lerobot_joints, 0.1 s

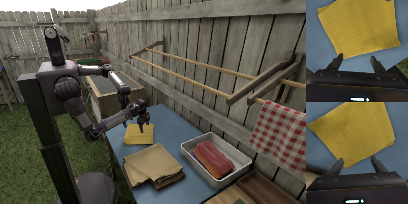R joints 10 -5 -5 98 -3 -101 -119, 514 -154 100, 11 6 -99, 79 60 13, 83. L joints 83 4 -106 87 -76 -14 121, 428 -29 100, 12 6 -99, -79 -60 -13, 83. Torso joints 809. Base. Camera 105 -1081 811, 41 80 -44, 89 -47 -1
{"right_j1.pos": 9.7, "right_j2.pos": -4.6, "right_j3.pos": -4.9, "right_j4.pos": 97.7, "right_j5.pos": -3.4, "right_j6.pos": -100.9, "right_j7.pos": -118.5, "right_grip.pos": 75, "left_j1.pos": 82.7, "left_j2.pos": 3.7, "left_j3.pos": -105.8, "left_j4.pos": 87.2, "left_j5.pos": -76.3, "left_j6.pos": -13.7, "left_j7.pos": 121.5, "left_grip.pos": 75, "t1.pos": 809.2, "forward.pos": 0.0, "left.pos": 0.0, "turn_left.pos": 0.0}

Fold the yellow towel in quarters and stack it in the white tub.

{"right_j1.pos": 12.8, "right_j2.pos": -4.7, "right_j3.pos": -5.4, "right_j4.pos": 92.8, "right_j5.pos": -5.8, "right_j6.pos": -101.2, "right_j7.pos": -121.9, "right_grip.pos": 75, "left_j1.pos": 83.5, "left_j2.pos": 2.4, "left_j3.pos": -107.9, "left_j4.pos": 85.1, "left_j5.pos": -73.5, "left_j6.pos": -10.3, "left_j7.pos": 126.6, "left_grip.pos": 75, "t1.pos": 811.3, "forward.pos": 0.0, "left.pos": 0.1, "turn_left.pos": 0.0}
